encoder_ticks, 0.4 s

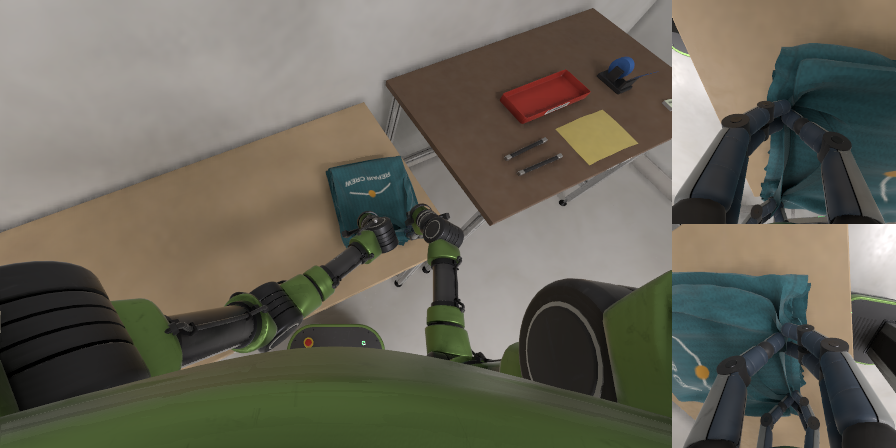R joints 10 -12 94 30 -38 141, 479 -245 112, 17 4 -98, -96 -23 -18, 0, tips 0 -7 147, 12 6 148, -12 5 147. L joints -49 13 64 -41 -62 -103, 447 -99 85, 1 0 -100, 97 23 1, 0, tips 0 6 146, 12 -2 146, -12 -6 147. Torso joints 837. Base. Head 0 66. Camera 92 -1 1020, 40 0 -91, 0 -100 0
2158,1915,3115,2384,1617,3650,0,0,-7,147,12,6,148,-12,5,147,1493,2197,2774,1585,1341,877,0,0,6,146,12,-2,146,-12,-6,147,837,0,0,2048,2049,2799

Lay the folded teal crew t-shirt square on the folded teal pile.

2170,1899,3115,2445,1651,3587,1,0,7,140,12,-7,142,-12,-4,143,1460,2173,2813,1517,1319,922,0,0,-6,140,12,5,143,-12,4,143,837,0,0,2048,2049,2799
